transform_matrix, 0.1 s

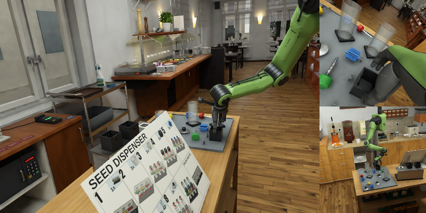R 287 -452 71, 7 -8 -99, -65 -76 1, 71, tips 15 4 124, 23 90 125, 6 90 125, -10 40 66. Base. Camera 833 434 519, -28 -91 -30, -95 31 -8
matrix: 0.755 -0.652 0.071 0.287 -0.647 -0.758 -0.080 -0.452 0.106 0.014 -0.994 0.071; gripper: 0.071; thumb: 0.015 0.004 0.124; index: 0.023 0.090 0.125; middle: 0.006 0.090 0.125; ring: -0.010 0.040 0.066
base: 0.000 0.000 0.000

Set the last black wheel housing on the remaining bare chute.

matrix: 0.748 -0.659 0.077 0.287 -0.656 -0.752 -0.062 -0.451 0.099 -0.004 -0.995 0.057; gripper: 0.072; thumb: 0.015 0.003 0.124; middle: 0.006 0.089 0.125
